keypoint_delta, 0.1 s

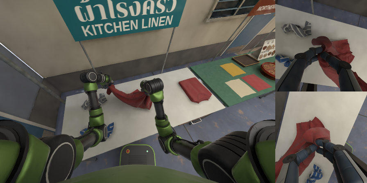R 77 602 406, 15 97 21, 69 5 -73, 0, tips 0 -18 142, 12 -6 142, -12 -7 143. L -243 602 480, -9 94 32, 90 -6 43, 0, tips 0 6 144, 12 -5 148, -12 -12 144. Base. Head 0 55. Camera 1773, 0 82 57, 100 0 0

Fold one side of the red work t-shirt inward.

R543474512493499508491501507t500523489i500484490m500483489 L514473493503499503507502497t500488493i500517492m500502499 B500500500 E500499
